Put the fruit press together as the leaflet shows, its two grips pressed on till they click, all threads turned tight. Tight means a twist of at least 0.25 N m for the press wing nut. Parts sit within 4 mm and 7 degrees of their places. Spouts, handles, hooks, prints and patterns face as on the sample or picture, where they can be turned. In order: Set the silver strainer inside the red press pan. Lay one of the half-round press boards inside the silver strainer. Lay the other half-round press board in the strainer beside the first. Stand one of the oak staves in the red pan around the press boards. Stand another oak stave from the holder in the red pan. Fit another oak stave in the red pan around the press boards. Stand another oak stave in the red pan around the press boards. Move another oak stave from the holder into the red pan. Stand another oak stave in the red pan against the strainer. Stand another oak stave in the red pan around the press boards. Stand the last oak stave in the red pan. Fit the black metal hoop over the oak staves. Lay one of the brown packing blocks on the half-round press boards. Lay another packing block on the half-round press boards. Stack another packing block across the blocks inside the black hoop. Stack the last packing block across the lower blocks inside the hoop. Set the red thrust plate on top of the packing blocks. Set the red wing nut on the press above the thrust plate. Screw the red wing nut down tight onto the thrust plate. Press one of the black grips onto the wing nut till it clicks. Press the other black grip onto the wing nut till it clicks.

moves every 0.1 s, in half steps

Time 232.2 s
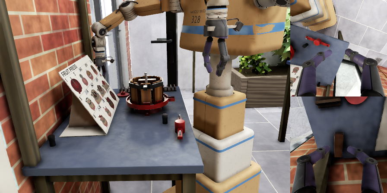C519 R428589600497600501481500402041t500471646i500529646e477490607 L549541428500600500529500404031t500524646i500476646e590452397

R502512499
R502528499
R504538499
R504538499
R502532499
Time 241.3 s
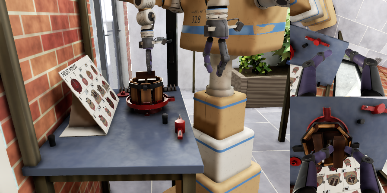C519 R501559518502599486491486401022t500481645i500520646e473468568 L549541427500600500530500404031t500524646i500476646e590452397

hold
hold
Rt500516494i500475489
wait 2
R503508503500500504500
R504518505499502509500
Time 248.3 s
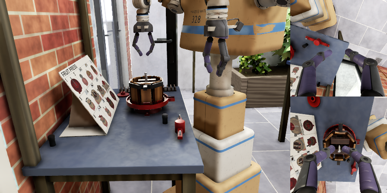C519 R496542538500600505600501494016t500483646i500515646e479450581 L549541427500600500530500404031t500524646i500476646e589452397

hold
hold
hold
B501507494
B503520484
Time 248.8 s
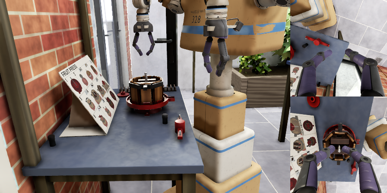C519 R496542538500600505600500493016t500483646i500515646e480450580 L549541427500600500528500404031t500524646i500476646e589452396

R504496499 B505535472
B507547462
B509555455
B511562450
B511564448
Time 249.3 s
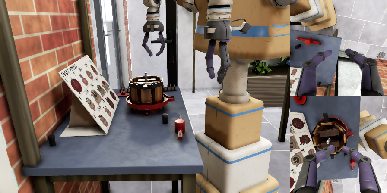C519 R509541525500600505598501479016t500483646i500515646e497450571 L545541407500600500514500401031t500524646i500476646e581452374

B511562450
B509555455
B508546463
B505533474
B503519485
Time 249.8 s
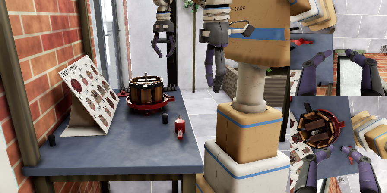C519 R518541512501600505594501466016t500483646i500515646e514450559 L538542390500600500501500400031t500524646i500476646e568452352

hold
hold
hold
hold
hold
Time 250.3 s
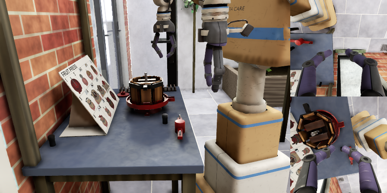C519 R519541512501600505594501466016t500483646i500515646e515450558 L538541391500600500500500400031t500524646i500476646e567452350

R489490517500496500500t500488500i500513500e513492517 L502498499
R472486540501490502500t500487500e523486534
R450494566503484503500i500511500e522500552
R435510584503478503500e518522559
R427526596505474502500e514536561
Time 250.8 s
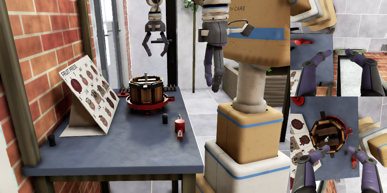C519 R507542526500600506598502478041t500471646i500528647e519450568 L538541391500600500500500400031t500524646i500476646e567452350

R424534599506468504500e512540555
R427540596508464505500e507538542
R427542596508460505500e506538534
R428548593510458505500e502542527
R428552593512456504500
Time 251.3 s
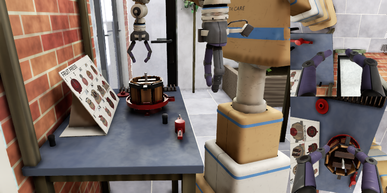C519 R488553550495599511599504511042t500470646i500529647e522461580 L538541391500600500500500400031t500524646i500476646e567452350

R431556590513454506500
R430558588513454506500e494550513
R432564587512458504500e492566512 L504498499
R435570584511462502500e487578505
R440578578510466503500e487574499
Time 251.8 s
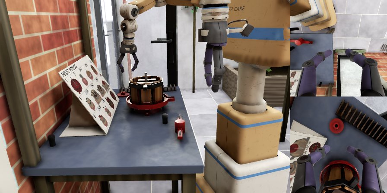C519 R470570572489598517589502546042t500470646i500529647e521475583 L538541391500600500500500400031t500524646i500476646e567452350

R445584570510468503500e482572487 Le498500501
R455588557510474503500e480568475
R468584540508478504500
R482568522506486504500
R492548507503490503500
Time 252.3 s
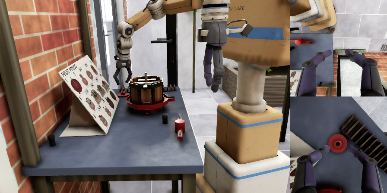C519 R461590584485597520579500562042t500470646i500529647e516490578 L538541391500600500500500400031t500524646i500476646e567452350

R500524500
hold
hold
R501496497
hold
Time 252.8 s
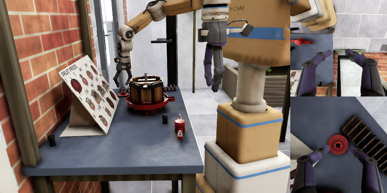C519 R461592584484597520578500563042t500470646i500529647e516492577 L538541391500600500500500400031t500524646i500476646e567452350

hold
hold
hold
R504494499
R505494496
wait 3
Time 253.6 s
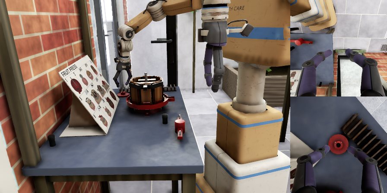C519 R461592583484597520578500563042t500470646i500529647e516492577 L538541391500600500500500400031t500524646i500476646e567452350

R504512499
R502528499
R502538499
R501538497
R502532499
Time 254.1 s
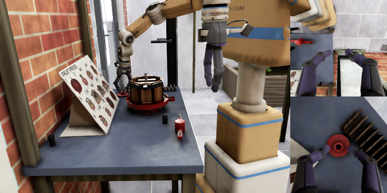C519 R461600584484597520578500563042t500470646i500529647e515497574 L538541391500600500500500400031t500524646i500476646e567452350

R504524499t500506500i500494500
R504512499t500512500i500488500
Rt500512500i500488500
Rt500506498i500491497
Rt500514494i500478491
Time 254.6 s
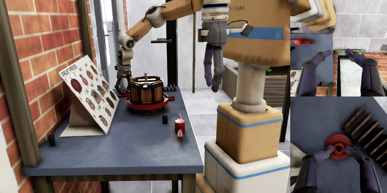C519 R460604583484597520578500563023t500481646i500520647e514500572 L538541391500600500500500400031t500524646i500476646e567452350

Rt500522489i500467482
Rt500524489i500466482
Rt500524489i500466482
hold
hold
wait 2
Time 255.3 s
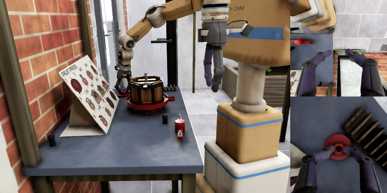C519 R460604584484597520578500563019t500482645i500518645e514500572 L538541391500600500500500400031t500524646i500476646e567452350

R504470499500498500500
R504442494
R507414478
R512398459
R517394438
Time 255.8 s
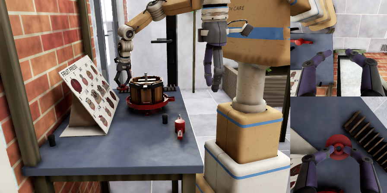C519 R461590580483597520577500564019t500482645i500518645e516490578 L538541391500600500500500400031t500524646i500476646e567452350

R524398423500498500500
R531410412
R538418409e489456481
R545424402501498497500e482454470
R552430404501498497500e482444464
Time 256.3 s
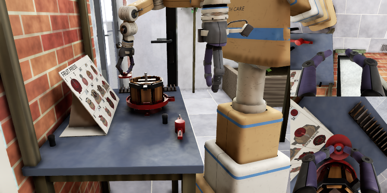C519 R469568559482596520576501565019t500482645i500518645e516478578 L538541391500600500501500400031t500524646i500476646e567452350

R559434401499498498500e481438454
R565442405499498498500e482436445
R574448406e484430435
R577456409e487434430
R577468420e490442427
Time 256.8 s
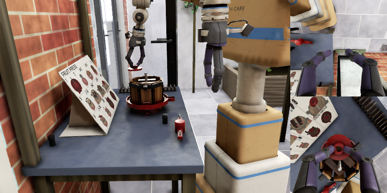C519 R485554535482596519575501566019t500482645i500518645e513461565 L538541391500600500500500400031t500524646i500476646e567452350

R571480433501498497500e490458433
R557498453e489482448
R537510473499500498500e489502472
R519510489e493506486
hold
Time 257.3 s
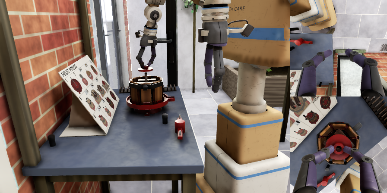C519 R497554525482596520575500567019t500482645i500518645e511456554 L538541391500600500500500400031t500524646i500476646e567452350

hold
hold
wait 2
R503500501
hold
hold
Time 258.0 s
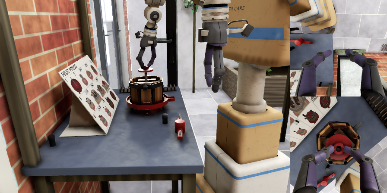C519 R497555525483597519575500567019t500482645i500518645e511457554 L538541391500600500500500400031t500524646i500476646e567452350

hold
hold
R502500499
R502504499
R504504499
R504504499
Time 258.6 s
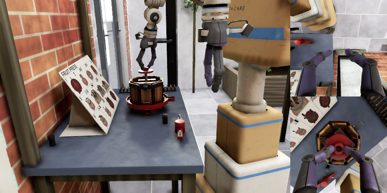C519 R497556525483597520575500567019t500482645i500518645e510458554 L538541391500600500500500400031t500524646i500476646e567452350

R504504499
R503506501
R503506501
R503504501
R502500499
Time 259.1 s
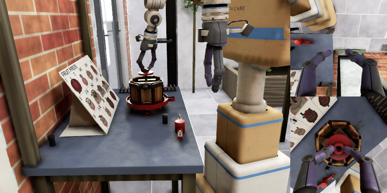C519 R497558525483597520575500567019t500482645i500518645e509459553 L538541391500600500500500400031t500524646i500476646e567452350

R502498499
hold
hold
R503512501
R503526501
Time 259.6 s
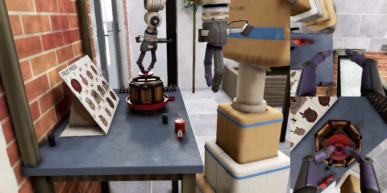C519 R497561525483597520575500567019t500482645i500518645e509460553 L538541391500600500500500400031t500524646i500476646e567452350

R503534501
R502530499500500500500
R504522499
R504514500
hold
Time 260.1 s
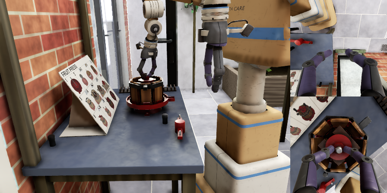C519 R497568525483597520575499567019t500482645i500518645e507466551 L538541391500600500500500400031t500524646i500476646e567452350

R503500501
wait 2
Rt500518492i500474488
R502496499t500506498i500490497
Rt500499500i500501500
R502492499t500497500i500503500
R506474493500502500500t500496500i500504500
R512458481497506499500t500498500i500501500
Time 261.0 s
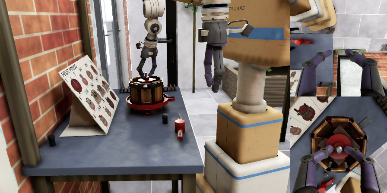C519 R497566524483597520575500566026t500479645i500521646e507465551 L538541391500600500500500400031t500524646i500476646e567452350

R529464446494514500500t500492500i500508500e501472457
R544482411491524499500t500488500i500512500
R553500390489532498500t500489501
R555512385486538497500i500507501
R554522388484544497500
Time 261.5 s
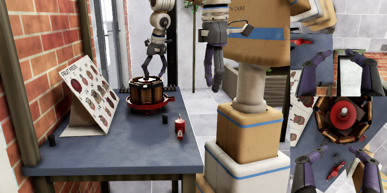C519 R507563502488598515588503548051t500466646i500533646e506463534 L538541391500600500500500400031t500524646i500476646e567452350

R553528390482548498500t500499500i500502500
R552534395482548496500e505538421
R552540395483548494500e508546424
R551548397485546493500
R547554403487540494500
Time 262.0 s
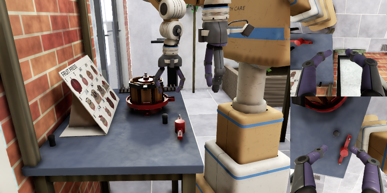C519 R520573474496600506600503507054t500465646i500535646e507474512 L538541391500600500500500400031t500524646i500476646e567451350

R540562419490532495500
R532566437492526496500
R519556465493518498500
R509542484496510500500
R502520499
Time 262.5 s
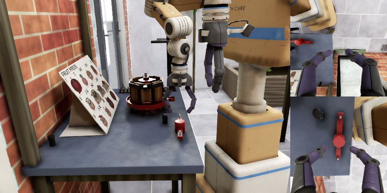C519 R527587460500600501599500487054t500465646i500535646e512489501 L538541391500600500500500400031t500524646i500476646e567451350

R503506501498502501500
hold
hold
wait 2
R500498504
R500498506
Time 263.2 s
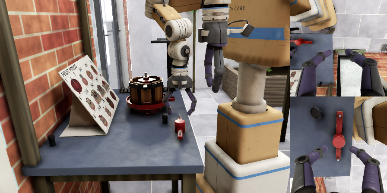C519 R527589459500600500599500486054t500465646i500535646e512490502 L538541391500600500500500400031t500524646i500476646e567452350

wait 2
R501496502
hold
R501506502
R503522503
R503534503500498500500
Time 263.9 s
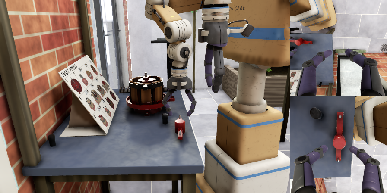C519 R527591460500600500599500486054t500465646i500535646e512491502 L538541391500600500500500400031t500524646i500476646e567452350

R503540503
R503538503
R501528504
R501516502t500512500i500488500
R501508502
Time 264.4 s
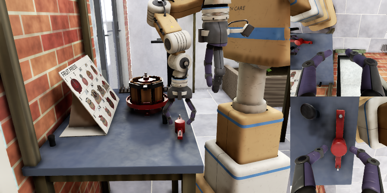C519 R527599460500600500599500487049t500467646i500533646e513497501 L538541391500600500500500400031t500524646i500476646e567452350

Rt500507500i500492500
Rt500505498i500492498
Rt500513495i500481493
Rt500521492i500470488
Ri500470487
R501484504t500521492i500469487
R501460504500498500500
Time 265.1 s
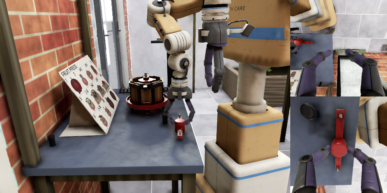C519 R527598460500600500599500487033t500476645i500525646e513497501 L538541391500600500500500400031t500524646i500476646e567452350

R497428510500492500500
R493396522500486500500
R483386540500478500500
R475390559500474500500
R467396577500468500500
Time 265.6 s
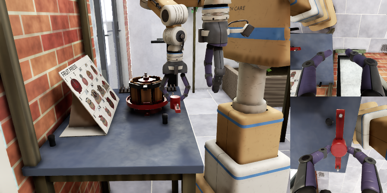C519 R523574469499600500600501503033t500476645i500525646e507480510 L538541391500600500500500400031t500524646i500476646e567452350

R461406589499464498500
R459418595501462497500
R454426600502460499500
R453434603502460499500e510452614
R451442608502460499500e519460619
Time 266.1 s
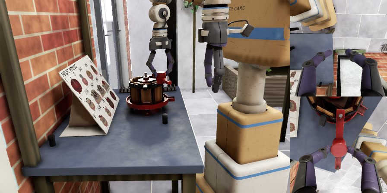C519 R511555493500600500593500536033t500476645i500525646e506464539 L538541391500600500500500400031t500524646i500476646e567452350

R451452610502464499500e528468614
R451458614500468500500e536478613
R451468610500472500500e537490599
R454480600503478501500e532502580
R466494579503484501500e524506553
